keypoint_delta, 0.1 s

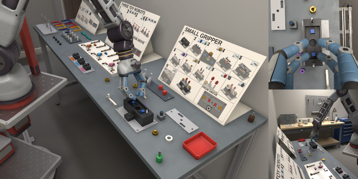R 3 522 726, 22 91 -35, -84 0 -54, 17, tips 18 -17 147, 18 16 146, -18 17 146, -18 -17 147. Camera 619, 0 56 83, 100 0 0

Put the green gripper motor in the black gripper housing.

R512486473499500495488500496t500498500i500502500m500502500r500498500
